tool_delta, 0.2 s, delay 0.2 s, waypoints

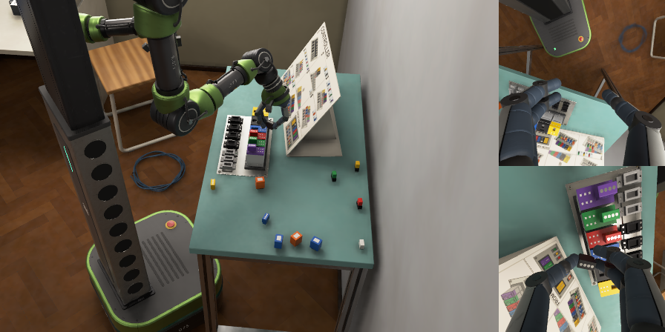R 82 1182 1300, -7 100 -5, -97 -5 25, 19, tips 0 -12 146, 12 25 147, -12 24 148. L -250 1104 1470, 6 100 -5, -16 5 99, 61, tips 0 39 146, 12 -39 147, -12 -39 147. Base. Camera 1303, 0 73 68, 100 -1 0

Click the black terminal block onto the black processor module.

R451555506502502443485t500515494i500500500m500476492 L501500500500500500501t500500500i500500500m500500500 B500500501
